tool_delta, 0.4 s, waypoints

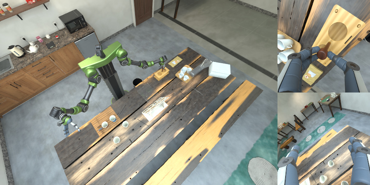R -645 1025 155, 37 51 -77, -91 37 -20, 126, tips 0 -75 146, 12 74 147, -12 74 147. L 316 1640 1320, 26 96 -11, -88 28 39, 19, tips 0 17 144, 12 -18 146, -12 -20 146. Base. Camera 1850, -6 89 46, 100 6 0

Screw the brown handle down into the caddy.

R500499500t500500500i500500500m500500500 L497499503500527593485t500484493i500515494m500517494 B500500500
